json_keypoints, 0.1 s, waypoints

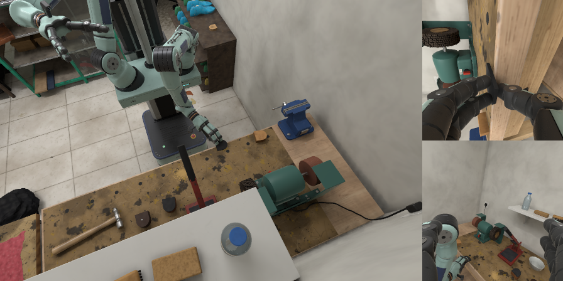R 337 -202 571, 76 65 -7, 65 -75 13, 152, tips 0 -92 177, 15 90 178, -15 90 178. L 609 190 8, 89 37 -26, -24 -10 -97, 3, tips 0 15 176, 15 -10 178, -15 -11 178. Camera 1141 -20 1081, -45 15 -88, 36 93 -3
{"right": {"points": [245.5, -279.3, 579.1, 280.8, -137.2, 559.5, 392.7, -266.3, 582.1], "thumb": [0.0, -91.8, 176.7], "index": [15.2, 90.1, 178.2], "middle": [-15.2, 90.1, 178.2]}, "left": {"points": [501.5, 145.5, 38.9, 605.9, 188.4, -3.3, 611.4, 190.7, 18.8], "thumb": [0.0, 14.8, 176.2], "index": [15.2, -10.4, 177.8], "middle": [-15.2, -10.6, 177.8]}}

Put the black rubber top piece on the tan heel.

{"right": {"points": [245.6, -279.3, 579.2, 280.9, -137.2, 559.6, 392.7, -266.3, 582.2]}, "left": {"points": [500.5, 148.4, 83.8, 605.3, 191.4, 43.0, 610.1, 193.4, 62.4], "thumb": [0.0, 7.3, 173.1], "index": [15.2, -4.4, 175.8], "middle": [-15.2, -4.5, 175.8]}}
